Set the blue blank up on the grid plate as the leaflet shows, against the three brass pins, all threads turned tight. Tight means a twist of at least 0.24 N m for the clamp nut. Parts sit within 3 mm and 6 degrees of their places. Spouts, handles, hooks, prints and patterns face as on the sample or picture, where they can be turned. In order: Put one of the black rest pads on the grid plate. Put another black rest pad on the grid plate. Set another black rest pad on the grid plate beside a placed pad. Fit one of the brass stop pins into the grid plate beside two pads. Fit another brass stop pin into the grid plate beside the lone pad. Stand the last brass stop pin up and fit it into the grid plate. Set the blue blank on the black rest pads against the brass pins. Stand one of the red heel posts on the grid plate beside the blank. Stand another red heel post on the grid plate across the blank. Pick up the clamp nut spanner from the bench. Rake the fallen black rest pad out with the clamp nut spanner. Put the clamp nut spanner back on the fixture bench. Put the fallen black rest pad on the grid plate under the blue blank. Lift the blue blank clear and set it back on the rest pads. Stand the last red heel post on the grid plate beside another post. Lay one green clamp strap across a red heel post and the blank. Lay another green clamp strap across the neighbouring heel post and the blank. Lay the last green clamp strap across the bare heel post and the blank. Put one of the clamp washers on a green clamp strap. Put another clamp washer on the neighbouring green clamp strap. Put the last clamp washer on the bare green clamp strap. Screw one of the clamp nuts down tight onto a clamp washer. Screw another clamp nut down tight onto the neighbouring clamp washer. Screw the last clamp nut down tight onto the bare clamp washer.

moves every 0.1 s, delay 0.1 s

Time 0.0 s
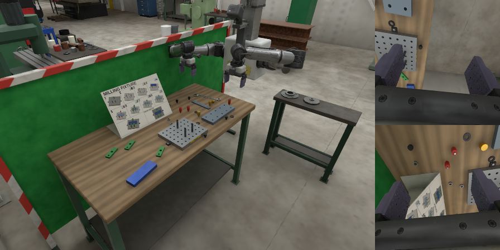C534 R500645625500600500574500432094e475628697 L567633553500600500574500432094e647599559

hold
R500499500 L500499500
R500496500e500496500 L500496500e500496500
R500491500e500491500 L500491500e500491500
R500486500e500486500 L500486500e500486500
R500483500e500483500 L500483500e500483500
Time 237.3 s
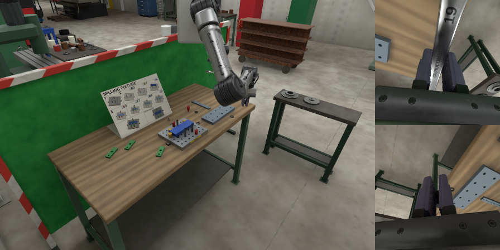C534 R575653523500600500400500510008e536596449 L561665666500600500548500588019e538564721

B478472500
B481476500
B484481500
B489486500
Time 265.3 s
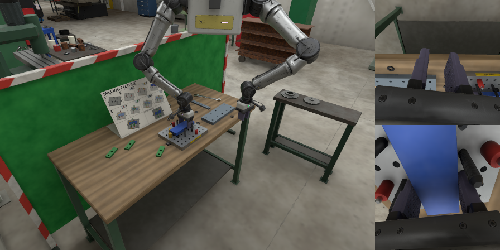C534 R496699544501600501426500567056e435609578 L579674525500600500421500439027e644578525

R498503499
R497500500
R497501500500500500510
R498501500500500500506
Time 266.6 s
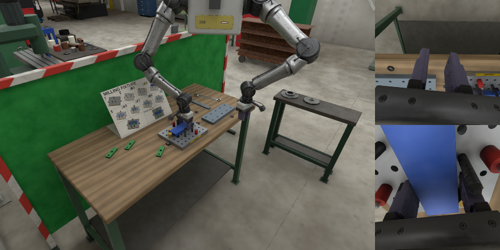C534 R495698544501600501426500567062e434609578 L579674525500600500421500439027e644578525

R501474508500501500474
R502480522500505500500
R503489536500509500500
R504497548500512500500
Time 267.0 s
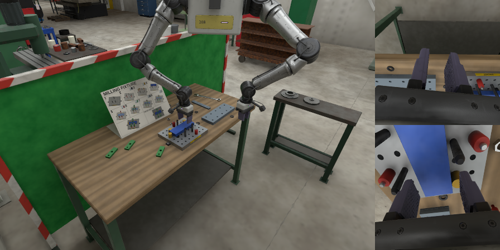C534 R495689550501600500429500571059e428607584 L579674524500600500421500439027e644578525

R505501552500513500500
R505503554500513500500
R505503554500513500500
R505503554500513500500
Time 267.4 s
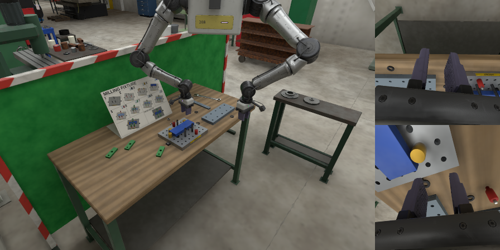C534 R497689572501600500444501583036e426610599 L579674525500600500421500439027e644578525

R505503553500512500500
R505503553500512501500e500503532
R505502550500512501500
R504503541500510500500
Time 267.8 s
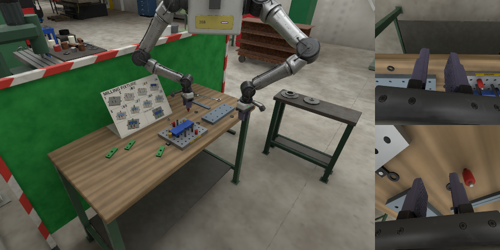C534 R499690596500600500461500592036e426611614 L579674525500600500421500439027e644578525

R502504531500507500500
R501506517500504500500
R501508506
R500506500
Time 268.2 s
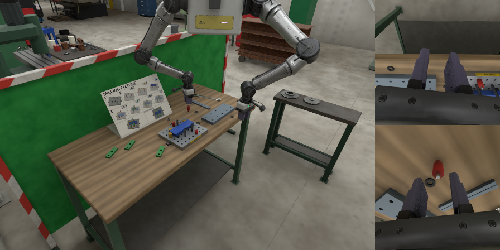C534 R500693607500600499469501595036e428612620 L579674525500600500421500439027e644578525

hold
R500501500
hold
hold
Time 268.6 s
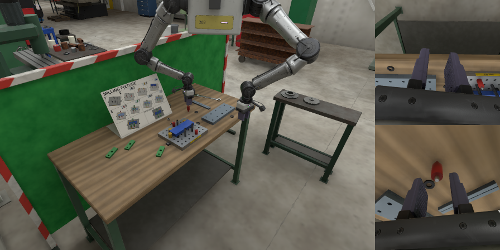C534 R500694607500600499469501595036e428612620 L579674525500600500421500439027e644578525

R500502500
R500506500501500500500
R501511499
R501514499
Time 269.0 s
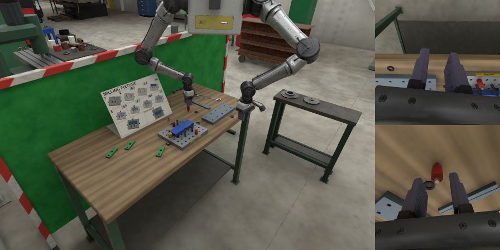C534 R500696607500600500469500595036e429613619 L579674525500600500421500439027e644578525

R500516500
R500515500
R500512500
R500508500
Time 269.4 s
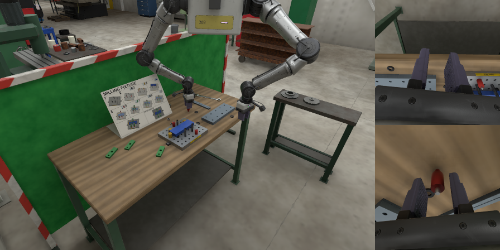C534 R501702606500600500469500595036e432614619 L579674525500600500421500439027e644578525

hold
R500501500
R500500500500500500464
hold
hold
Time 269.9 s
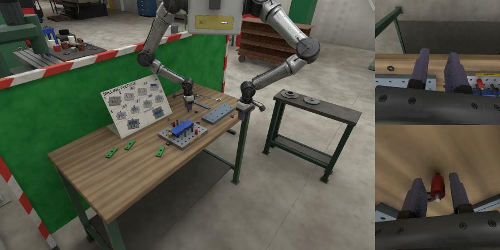C534 R500704607500600500469500595036e432615619 L579674525500600500421500439027e644578525

hold
hold
hold
R500501500
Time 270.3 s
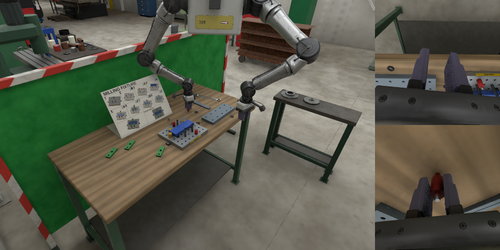C534 R500704607500600500469500595019e432614619 L579674525500600500421500439027e644578525

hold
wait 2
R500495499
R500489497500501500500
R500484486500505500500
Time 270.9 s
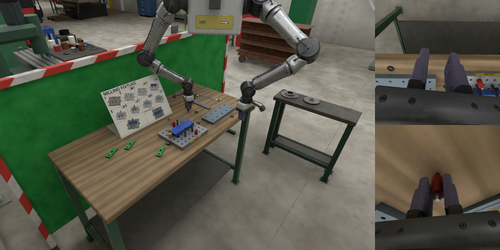C534 R501702606500600500469500595019e431614619 L579674525500600500421500439027e644578525

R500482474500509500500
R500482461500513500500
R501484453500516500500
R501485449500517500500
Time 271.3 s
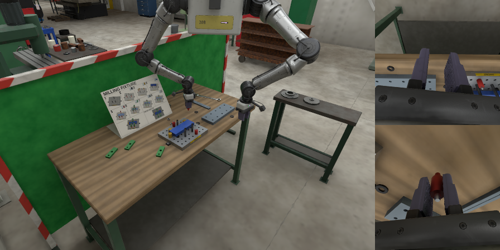C534 R500695594500600500485500599019e430614614 L579674525500600500421500439027e644578525

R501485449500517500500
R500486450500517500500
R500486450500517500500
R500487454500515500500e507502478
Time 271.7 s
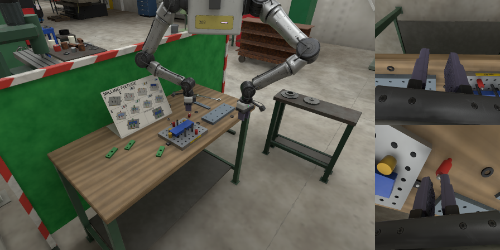C534 R501688572500600501510499599004e433615606 L579674525500600500421500439027e644578525

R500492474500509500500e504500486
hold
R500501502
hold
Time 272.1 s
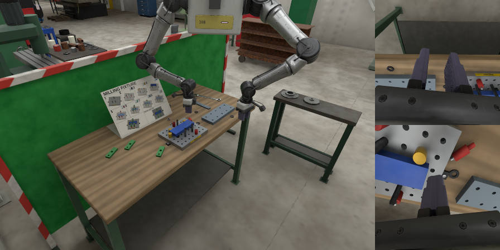C534 R501686562501600501522499598000e434615602 L579674525500600500421500439027e644578525

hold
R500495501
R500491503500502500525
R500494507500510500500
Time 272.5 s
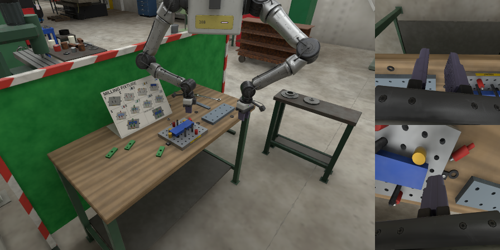C534 R501684562501600501522499598000e433615603 L579674525500600500421500439027e644578525

R500502513500520500500
R501512520500531500500
R502520524500538500500
R502524526500540501500
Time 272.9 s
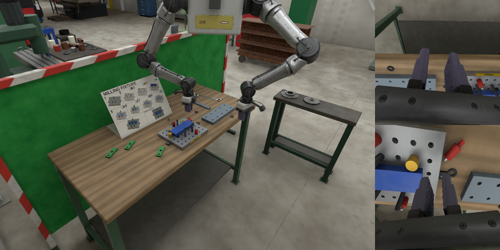C534 R501687569501600500555499584025e437617615 L579674525500600500421500439027e644578525

R501524526500541501500
R501524525500541500500
R501523524499538500500
R500520516499525501500
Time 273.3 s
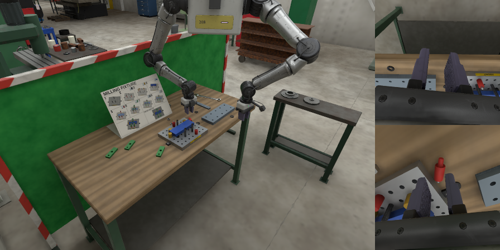C534 R501697580500600500593499537025e446619631 L579674525500600500421500439027e644578525

R500515508500510500500
R500508501500502500500
hold
R500500500500500500500
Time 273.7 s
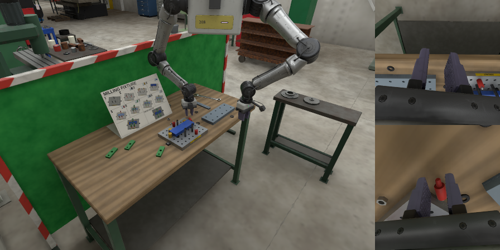C534 R502703583500600500598500522025e448620633 L579674525500600500421500439027e644578525

hold
hold
hold
R500503499
R500508499500499500500
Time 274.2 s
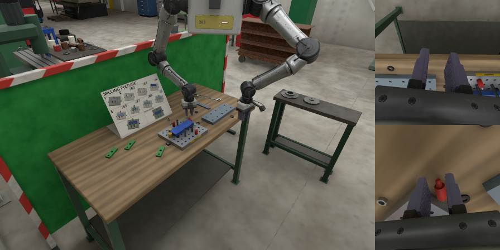C534 R501703583500600500598500522025e448620633 L579674525500600500421500439027e644578525

R500513499
R499515500500499500500
R500513500
R500509500
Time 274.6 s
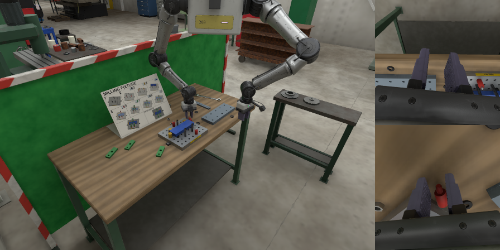C534 R501708583500600500597500523025e450621631 L579674525500600500421500439027e644578525

R501505500
hold
hold
R499500500500500500475
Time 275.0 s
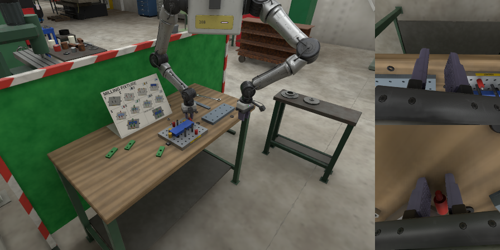C534 R501710583500600500597500523025e451621631 L579674525500600500421500439027e644578525

hold
hold
hold
hold
hold
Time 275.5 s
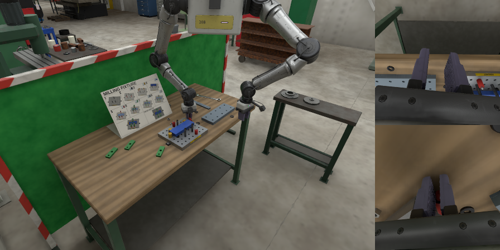C534 R501710583500600500597500523009e451621631 L579674525500600500421500439027e644578525

hold
hold
R500496500 L495499503505497501507
R500490500 L489498506509494502500
R500481500 L484497508512491502500
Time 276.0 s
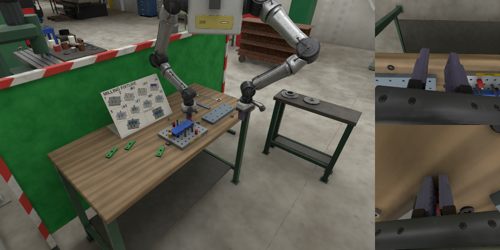C534 R501709583500600500597500523009e450621631 L578674525499600505423502437027e643578524

R500472500e487494504 L482497510515490502500
R500464499 L481496510516490503500
R499460497 L481496509516490503500
R499462496500496500500 L481496510516489502500
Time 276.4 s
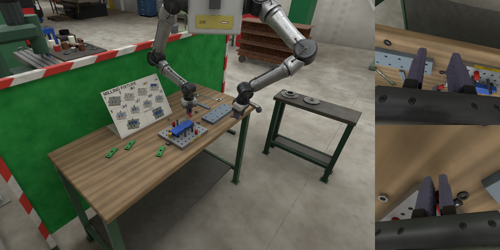C534 R501696582500600500597500523009e445618634 L570672529493596526432515428034e639580523

R498467494500492500500 L482495510516489502500
R497470491500488500500 L481495509515490503500
R497472489500484500500 L481495509515490503500
R496473489500482500500 L481495509516490503500
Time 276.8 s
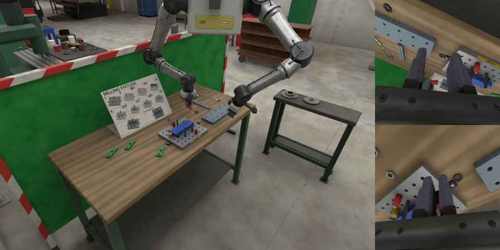C534 R500682580500600500593500537009e439616630 L562670534484588546444530423034e635584523

R496473487500482500500 L481495509516490503500
R496473487500482500500 L481495509516489502500
R495474487500482500500 L481495508515489502500
R495475488500482500500 L481495508515490503500
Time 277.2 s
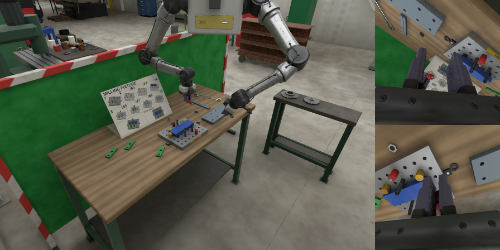C534 R498670574500600500580500561009e433614622 L553668537473574562455547424034e632589525

R496476488500483500500 L481495509516490503500
R497482491500488500500 L481494508516489502500e492512506
R498488494500493500500 L481494508515489502500e492511506
R499494497500496500500 L481494508515490503500
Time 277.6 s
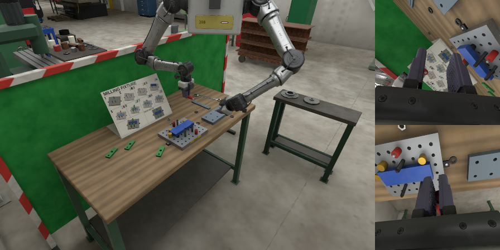C534 R497661570500600500565500576009e429613616 L545665541460557572464562431034e628595528

L481495508516490503500
L480494507516489503500
L481494507515489503500
L481494507515490503500
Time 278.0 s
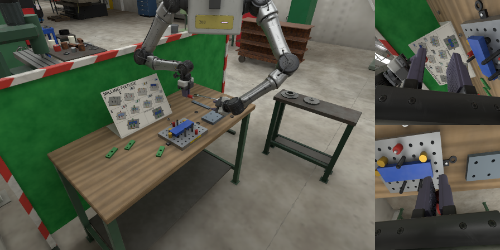C534 R496660569500600500563500578009e429612615 L537663544446537575471576442034e625601533

L481494507516490502500
R500500500 L481494507516489502500
L481495507515489503500e493513513
L481495507515489503500
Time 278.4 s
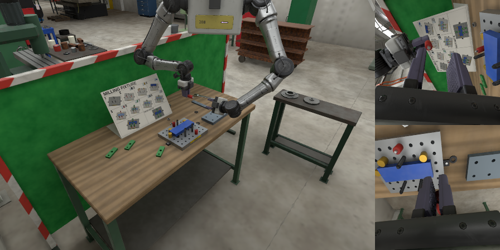C534 R497660569500600500563500578009e429613615 L528660547433517572476587457034e622607539

L481495507515490502500
L481496509512492502500e491516522
L481497511508495502500e490515519
L480498513504497501500
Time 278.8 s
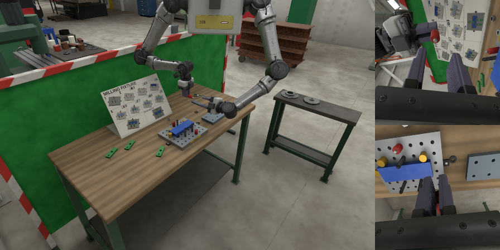C534 R497660569500600500563500578009e429613615 L520659551424501564478593472034e618613547

L479499514501499500500
L482499513
L487500510
L494500505
